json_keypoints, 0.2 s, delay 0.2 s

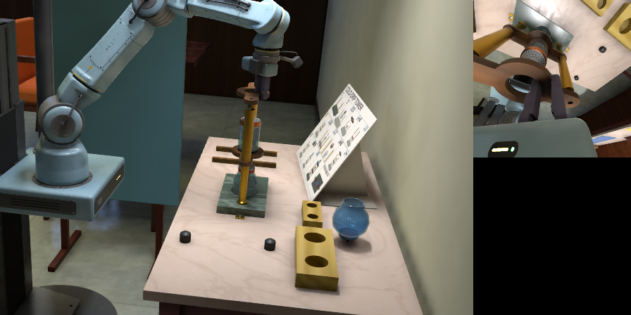R 611 -3 316, 0 0 -100, 67 -75 0, 16. Camera 671 -1547 702, -7 94 -35, 99 10 7
{"arm": {"points": [610.7, -3.2, 436.3, 598.9, 10.2, 316.2, 623.2, -17.0, 316.3]}}

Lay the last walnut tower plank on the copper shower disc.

{"arm": {"points": [610.4, -3.7, 431.9, 601.5, 6.4, 311.8, 619.8, -14.1, 311.9]}}
